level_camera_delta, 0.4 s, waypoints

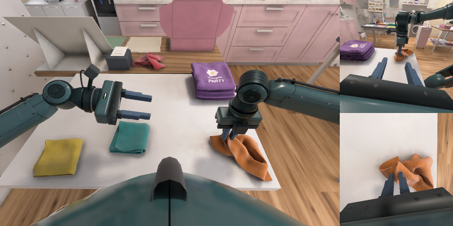R 196 425 271, 3 100 1, 100 -3 -3, 14. L -64 300 285, 97 25 5, 0 17 -99, 49. Base. Head 0 49. Camera 1288, 0 75 66, 100 0 0

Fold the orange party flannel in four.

R507500500500500496492 L500500500 B500500500
